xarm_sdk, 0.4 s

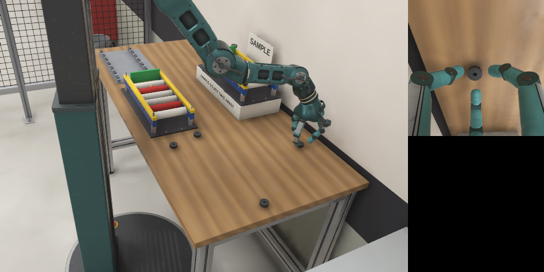R 606 -26 35, 0 0 -100, -95 32 0, 44, tips 0 -30 152, 27 15 152, -26 15 152. Base. Camera 16 -981 756, 20 80 -57, 98 -19 7
arm.set_servo_cartesian([606.4, -25.9, 34.6, 179.8, 0.0, -108.8])
arm.set_gripper_position(254)
arm.move_thumb(0.0, -30.4, 152.3)
arm.move_index(26.7, 15.4, 152.5)
arm.move_middle(-25.9, 15.0, 152.1)
base.move(0.0, 0.0, 0.0)

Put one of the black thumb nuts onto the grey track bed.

arm.set_servo_cartesian([608.0, -26.0, 34.2, 180.2, -0.1, -108.7])
arm.set_gripper_position(250)
arm.move_thumb(0.0, -29.3, 152.3)
arm.move_index(26.4, 15.4, 152.4)
arm.move_middle(-25.0, 14.5, 152.1)
